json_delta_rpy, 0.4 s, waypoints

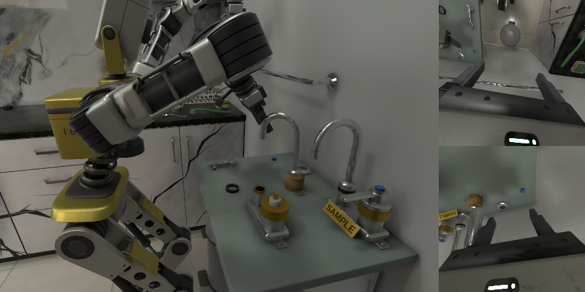R 451 -17 152, 50 1 -86, -2 100 0, 72. L 406 268 387, 0 0 -100, 0 100 0, 110. Base. Camera 212 -699 379, 13 91 -39, 99 -15 -1

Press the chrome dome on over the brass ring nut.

{"right": {"position": {"x": -53.2, "y": -52.2, "z": -0.6}, "rotation": {"roll": 0.3, "pitch": 0.3, "yaw": 13.4}}, "left": {"position": {"x": 0.0, "y": -0.3, "z": 0.2}, "rotation": {"roll": 0.1, "pitch": 0.0, "yaw": 0.0}}, "base": {"forward": -0.2, "left": 0.0, "turn_left": 0.0}}
